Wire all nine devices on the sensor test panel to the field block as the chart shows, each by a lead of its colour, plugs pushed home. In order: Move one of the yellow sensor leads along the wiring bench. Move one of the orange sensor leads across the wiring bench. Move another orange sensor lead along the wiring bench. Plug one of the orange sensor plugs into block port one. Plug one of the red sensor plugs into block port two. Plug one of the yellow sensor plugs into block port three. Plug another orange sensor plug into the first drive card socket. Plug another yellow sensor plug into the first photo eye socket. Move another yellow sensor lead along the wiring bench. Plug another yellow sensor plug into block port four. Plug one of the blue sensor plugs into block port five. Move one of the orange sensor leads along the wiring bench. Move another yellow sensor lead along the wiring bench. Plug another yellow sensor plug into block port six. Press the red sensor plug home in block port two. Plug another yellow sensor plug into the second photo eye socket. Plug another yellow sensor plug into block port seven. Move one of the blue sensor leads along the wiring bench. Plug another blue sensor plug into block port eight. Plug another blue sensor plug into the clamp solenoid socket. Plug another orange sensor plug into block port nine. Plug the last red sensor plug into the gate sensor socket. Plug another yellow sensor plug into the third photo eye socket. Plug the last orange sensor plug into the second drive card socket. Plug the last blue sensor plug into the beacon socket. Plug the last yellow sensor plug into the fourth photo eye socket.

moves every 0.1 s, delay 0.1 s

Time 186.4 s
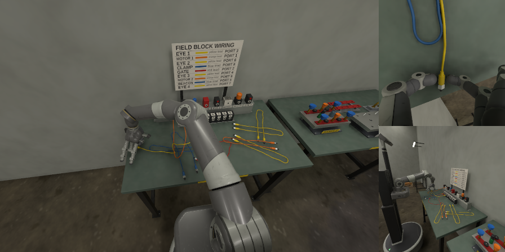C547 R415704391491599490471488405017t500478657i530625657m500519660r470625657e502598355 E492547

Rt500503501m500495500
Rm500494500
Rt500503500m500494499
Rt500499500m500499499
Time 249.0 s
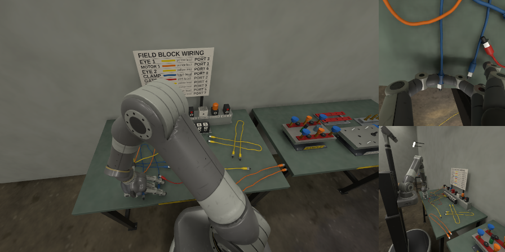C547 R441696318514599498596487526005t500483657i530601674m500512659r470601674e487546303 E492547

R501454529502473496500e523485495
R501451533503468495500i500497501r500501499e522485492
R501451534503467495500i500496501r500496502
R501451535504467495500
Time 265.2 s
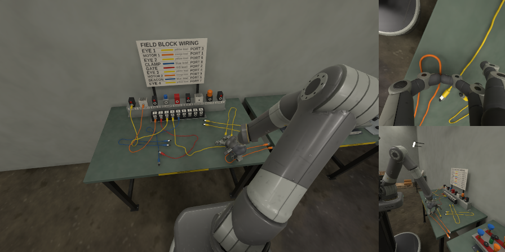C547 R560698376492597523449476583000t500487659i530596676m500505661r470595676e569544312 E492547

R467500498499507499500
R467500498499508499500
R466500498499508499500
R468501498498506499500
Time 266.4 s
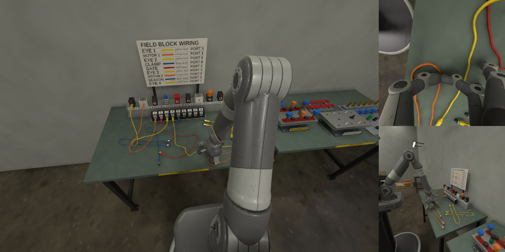C547 R534704374500599515464486592000t500487659i530595676m500505661r470595676e538545324 E492547

hold
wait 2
Rt500514490i500503499m500479484r500503499
Rt500504495i500514493m500494492r500514493
Rt500493498i500517491m500511498r500517491
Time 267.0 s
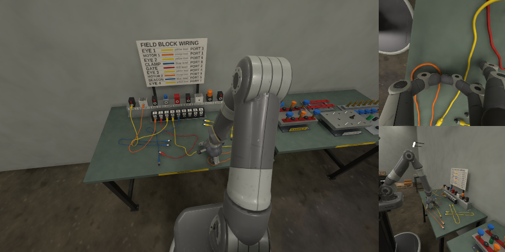C547 R534703374500599515464486592000t500487659i530597675m500505661r470597675e538545324 E492547

Rt500489499i500520487m500517499r500520487
Rt500487501i500516489m500518501r500515489
Rt500492501i500513490m500510501r500513490
Rt500497500
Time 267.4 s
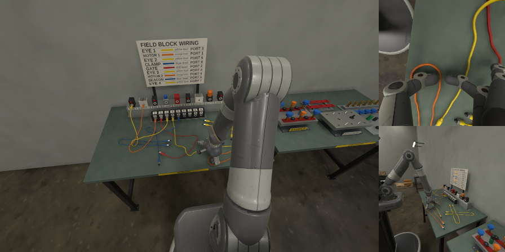C547 R534704374500599515464486592021t500477658i530619662m500522660r470619662e538545324 E492547

hold
R500496500
R500489500
R500484500
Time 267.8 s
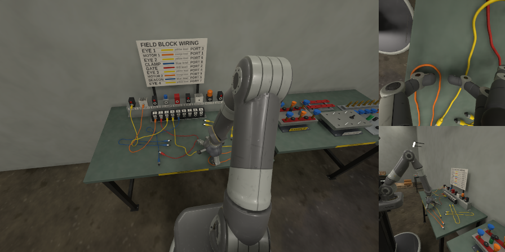C547 R534703374500599515464486592024t500475658i530624658m500523660r470624657e538544323 E492547

R500483500
R500488500
R500495500
R500499500
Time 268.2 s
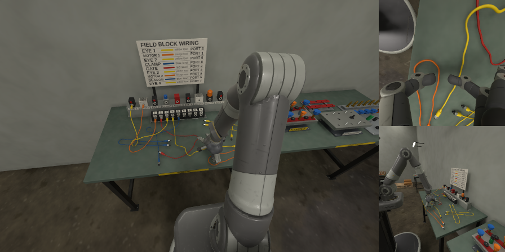C547 R534696374500599515464486592024t500475658i530624657m500523660r470624657e539540318 E492547

hold
hold
B504500500
B515500500
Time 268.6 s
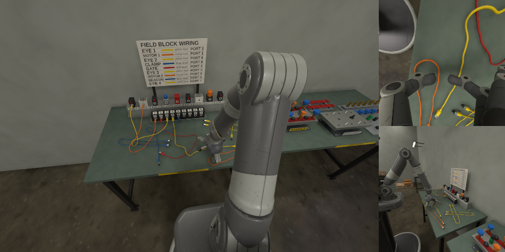C547 R534696374500599515464486592024t500475658i530624657m500523660r470624657e539540318 E492547

B531500500
B544500501
B551500501
B552500501
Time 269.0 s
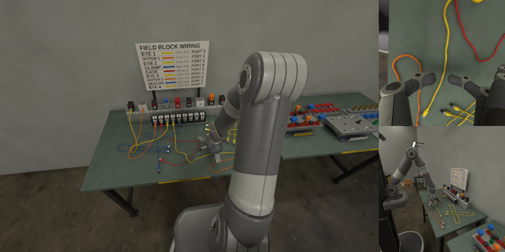C547 R534696374500599515464486592024t500475658i530624657m500523660r470624657e539540317 E492547

B547500501
B538500500
B524500500
hold
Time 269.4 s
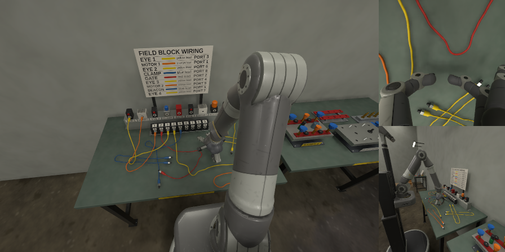C547 R534696374500599515464486592024t500475658i530624657m500523660r470624657e539540317 E492547

hold
hold
hold
R506495503500502500500
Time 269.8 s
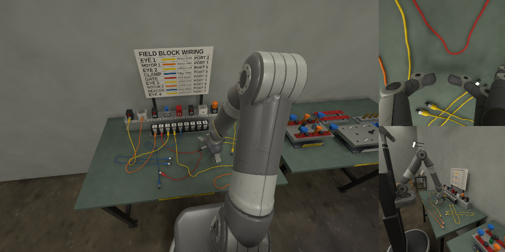C547 R534696374500599515464486592024t500475658i530624657m500523660r470624657e539540318 E492547

R513486504500503500500
R522477508500506500500
R530470513500508500500
R535468515499510500500
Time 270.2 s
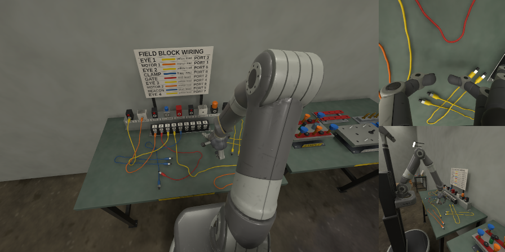C547 R541689377501599515471486594024t500475658i530624657m500523660r470624657e542538313 E492547

R539470515499511500500
R543479517499512500500
R546488519499512500500
R549495520500513500500
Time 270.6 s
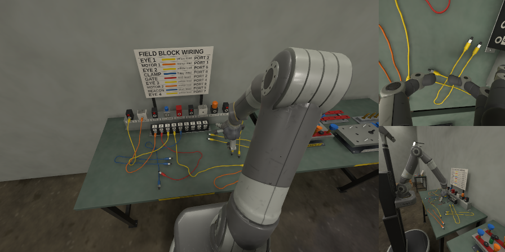C547 R562677385503599514490487599024t500475658i530624657m500523660r470624657e549536309 E492547

R550499520500514499500
R550501519500514499500
R550502520500514500500
R550507520500514500500
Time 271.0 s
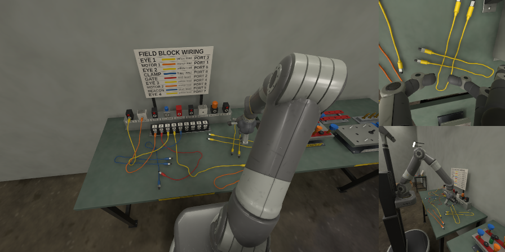C547 R585677394506599512512488599024t500475658i530624657m500523660r470624657e556542316 E492547

R549512519500513499500
R544517518500512499500
R539519516500511499500
R530516512501508499500
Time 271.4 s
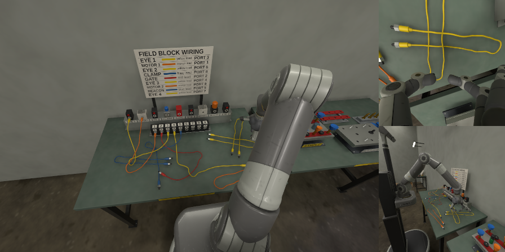C547 R605684401508599509530489595024t500475658i530624657m500523660r470624657e565553326 E492547

R519510508501505500500
R509504503
hold
hold
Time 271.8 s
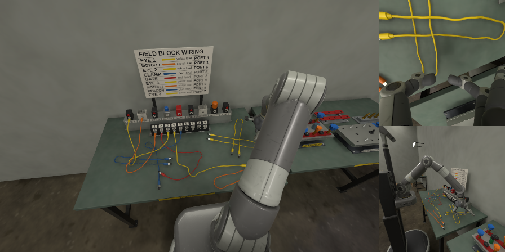C547 R610687403508599509535488593024t500475658i530624657m500523660r470624657e567557329 E492547

R499499500
hold
hold
R501507499t500502500m500499500
R501516498t500505499i500499501m500495498r500498501
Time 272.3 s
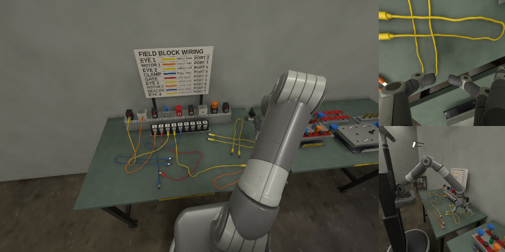C547 R610687403509599510534488593024t500475658i530624657m500523660r470624657e568557329 E492547

R502526497t500502500i500500499m500499500r500500499
R503532496500501499500t500504499i500498501m500495498r500497502
R503530497t500505498i500495505m500493497r500494505
R501523499t500499500i500503497m500499500r500501499
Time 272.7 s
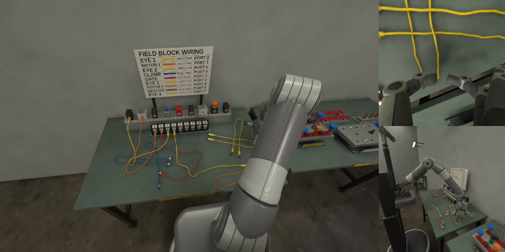C547 R611697402509599509535488593018t500478657i530621660m500520659r470623658e569561333 E492547

R501514499t500497501i500505496m500503502r500504497
R500507499i500506495
hold
Rt500498501
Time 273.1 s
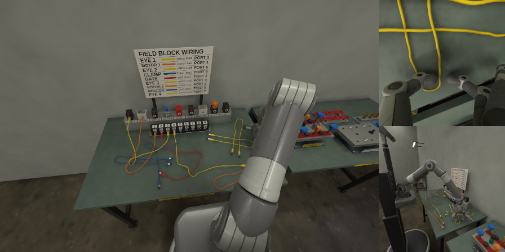C547 R612704402510599509535488593018t500479657i530624657m500520659r470625657e571565335 E492547

hold
Rt500505501m500496500
hold
Rm500496501
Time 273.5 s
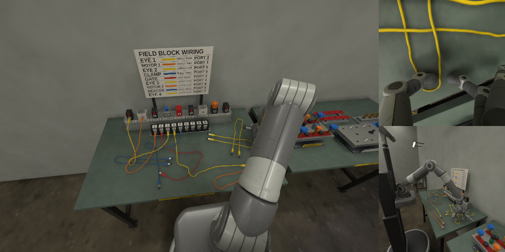C547 R612704402509599509535488593014t500481658i530625657m500518660r470625656e571565335 E492547

R500502501t500504500m500496500
Rt500504500m500495500
Rm500495500
Rt500504500m500495500
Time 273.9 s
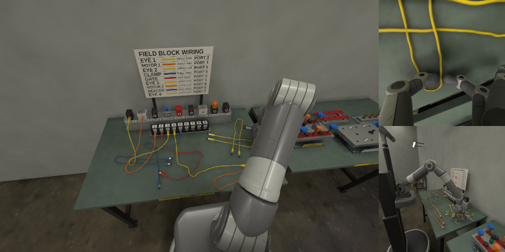C547 R612704402509599509535488593006t500484658i530625657m500513660r470625656e571565335 E492547

Rt500504500m500495500
Rt500504500m500495500
Rt500505500m500495500
Rm500495500
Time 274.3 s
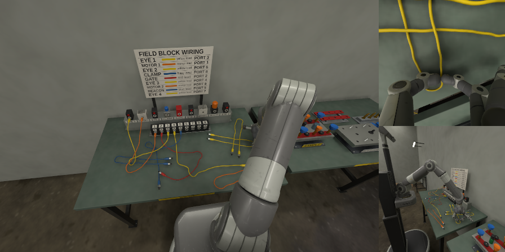C547 R612704402509599509535488593000t500486658i530625657m500508660r470625656e571565335 E492547

Rt500505500m500495500
Rt500504497i500499500m500494496r500498501
Rt500510494i500496503m500485490r500493506
R500501501501499500500t500515490i500493506m500477484r500493506
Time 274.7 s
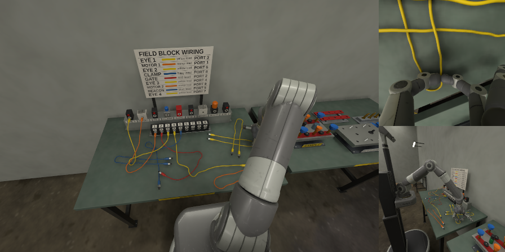C547 R612704402509599509535488593000t500487659i530621661m500507661r470622658e571565335 E492547

R500498501503499499500t500516489i500493506m500476482r500492506
R500493500505500498500i500494504m500476483r500492506
R500487499507500498500i500495504r500492506
R500486500507500498500i500497502r500492505
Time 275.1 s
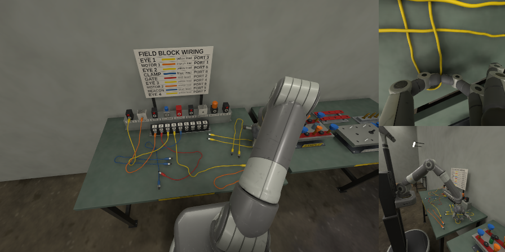C547 R612702402511598514534483592000t500487659i530610669m500506661r470614665e570563333 E492547

R500489500505500498500i500499500r500492505
R500494500503500499500r500492505
Ri500497502r500492505
Ri500493504r500492504
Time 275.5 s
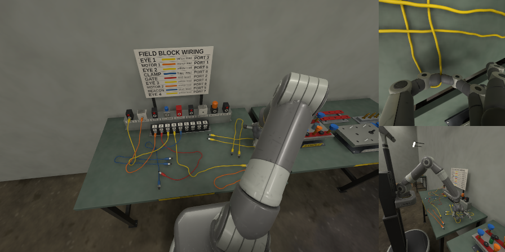C547 R612698402513597521534476591000t500487659i530608670m500506661r470604671e570558329 E492547

Rr500493503
Ri500497502r500495502
Ri500497501r500497502
Ri500498501r500498501
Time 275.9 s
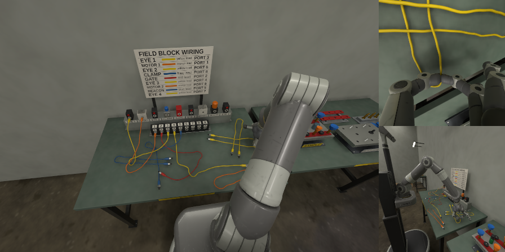C547 R612698402513597521534476591000t500487659i530602674m500506661r470596676e570558329 E492547

Ri500499500
R499499500i500497501
R497496500500501500500
R495492500500502500500i500497501
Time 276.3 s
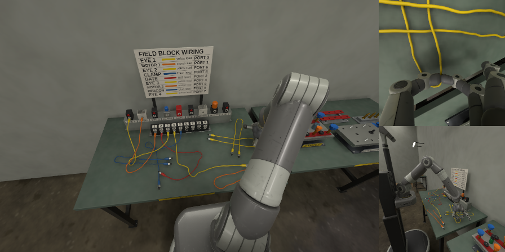C547 R611697402513597521535476591000t500487659i530598675m500506661r470595676e569557329 E492547

R490486499500503500500i500497501
R485479499500504500500
R480472499500505500500t500516489
R476467499499506500500
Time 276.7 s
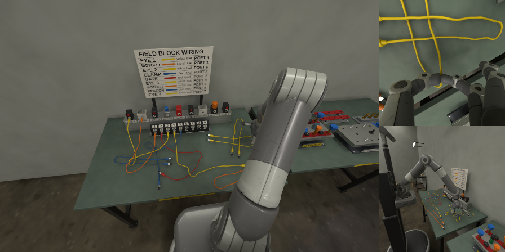C547 R606690402514597521539475589000t500487659i530595676m500506661r470595676e564553327 E492547

R477462499499507500500
R479460500499507500500m500476482
R482458499499507500500
R484455499499507500500
